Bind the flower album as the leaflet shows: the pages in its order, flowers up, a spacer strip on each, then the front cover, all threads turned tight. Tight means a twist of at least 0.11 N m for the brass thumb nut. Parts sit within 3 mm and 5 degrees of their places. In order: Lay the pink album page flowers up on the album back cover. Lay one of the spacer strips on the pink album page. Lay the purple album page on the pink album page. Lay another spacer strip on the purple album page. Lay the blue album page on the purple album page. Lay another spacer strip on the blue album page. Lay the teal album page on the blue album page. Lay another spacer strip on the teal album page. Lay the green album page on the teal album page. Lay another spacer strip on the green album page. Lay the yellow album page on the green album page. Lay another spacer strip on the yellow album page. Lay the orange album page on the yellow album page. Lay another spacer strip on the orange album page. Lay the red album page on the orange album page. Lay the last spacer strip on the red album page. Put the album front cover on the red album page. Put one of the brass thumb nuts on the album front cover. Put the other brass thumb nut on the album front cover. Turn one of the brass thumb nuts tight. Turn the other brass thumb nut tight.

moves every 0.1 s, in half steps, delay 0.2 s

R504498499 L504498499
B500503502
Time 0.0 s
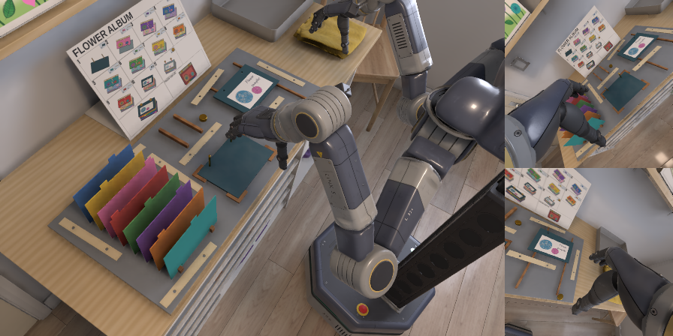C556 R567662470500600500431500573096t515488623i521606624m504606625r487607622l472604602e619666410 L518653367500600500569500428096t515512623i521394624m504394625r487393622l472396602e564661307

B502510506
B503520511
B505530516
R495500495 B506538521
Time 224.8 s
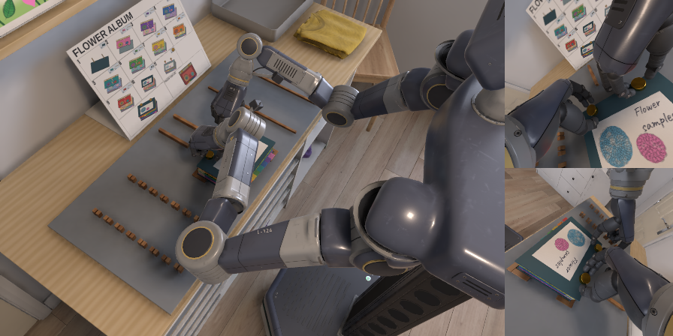C556 R502711427500600500461500408026t515526624i524567625m506567626r490540566l478539559e577685431 L487711403500600501591500458028t515475624i523432625m506432625r490459566l479461559e494662313

R502498499502484499500t499500500i499500500m500494500 L503500498497482499500t500497500i500504500m500504500
Rt500504499i499498499m500498499 L503500498t500497500i500504500m500504500
R502500499500504500500t500509497i499495498m500497497r500500498l501500499 L503500498498504501500t501500500i500501500m501500500
R503500501501518502500t501511497i499493498m500496497r500500497l501500497 L503500498498518501500t501495499i499503499m500502499r500500499l500500499e492492484
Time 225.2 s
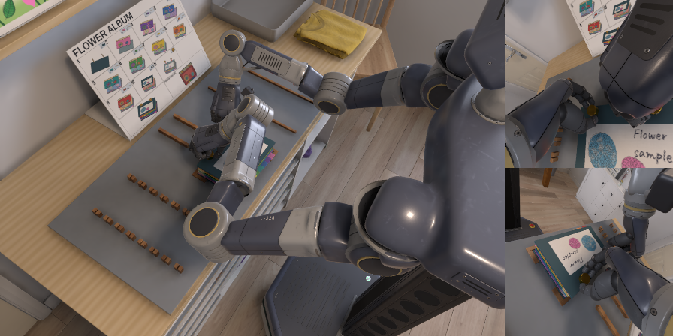C556 R502711427500600500491500400020t515529625i524564626m506562626r490540566l478539559e570678433 L487711403500600500599500488021t515472624i524436625m506436625r490459566l479461559e496664322

R504498500501536502500r500500497 L503500498500536500500t501489497i499505498m500505498r500500497l500500497
R504498500500558500500r500500497l501500497 L503498498500558500500t500487496i499507497m499506497l501500497
R502498499500578500500t502510497r500500497 L503498498500578500500i499507498r500500497e486482429
R502498499500588500500t502511497i499493498m500495498r500500497l500500498 L502498499502588499500i499509498m500507498r500500497l501499498
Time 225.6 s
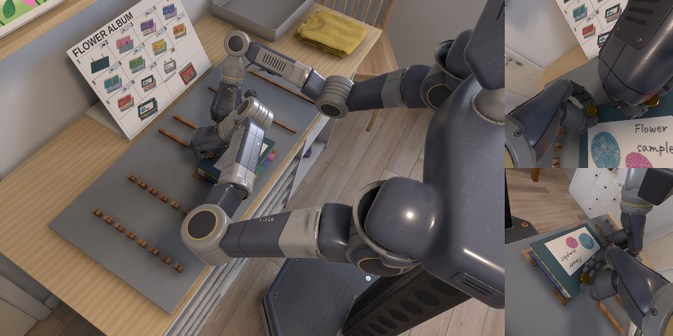C556 R502711427500600500477500403018t515530624i524564625m506562625r490540563l479539557e574682432 L487711403500600500597500474019t516470624i523436625m506437625r490459564l478461558e495663319

R503498501498590501500t502512497r500501497l500500498 L503498498502592499500t500489497l500500498e491472433
R502498499498586501500t502514496i499492498m500494498l500501498 L503498498502586499500r500500497l500500498
R502498499500578500500r500501498l500501498 L504500500501578497500m500508497l500500498e489456471
R502498499500572500500r500501498l500501498 L504498500499574498500r500499497l500499498
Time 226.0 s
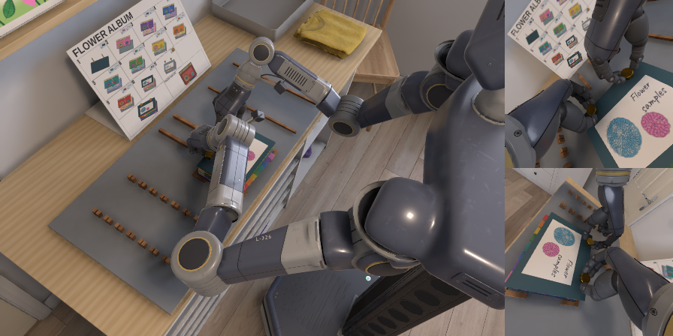C556 R502711427500600500423500436017t515530624i524564625m506562625r490540560l479540554e585694425 L487711403500600499562500421018t515469623i524436625m506437625r490459561l479460555e493658303

R502500499500570500500 L503498498500572500500
R502498499500570500500r500501499l500501499 L503498498502570499500
R502498499500574500500 L503498498502572499500t503489497r499499499l500499499
R502500499500578500500 L503498498501580497500
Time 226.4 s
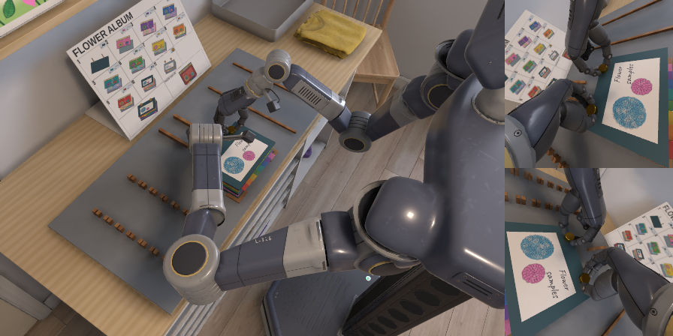C556 R502711427500600500401500488017t515530624i524564625m506561625r490541557l478541552e592700417 L487711403499600499509499400017t514469623i524436625m506437626r491459557l479460552e491651300

R501500497499582498500r499501499 L503498498501586497500e501512558
R501500497501588497500 L505498497500588500500r500499499l500499499
R502500499502582499500 L505498497500582500500
R502498499500564500500 L505498497499566498500
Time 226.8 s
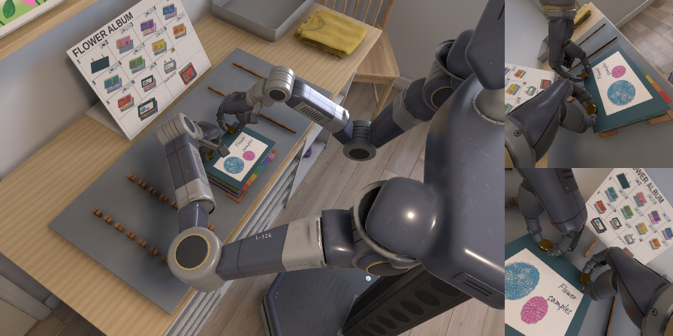C556 R502711427499600499411500546017t515530624i524563625m506561625r490542556l478542551e592701411 L487711403500600500452500412017t515469624i524436626m506437626r490458557l478459552e492655307

R500498500500542500500 L505498497499544498500
R500498500501520497500 L505498497499522498500
hold
hold
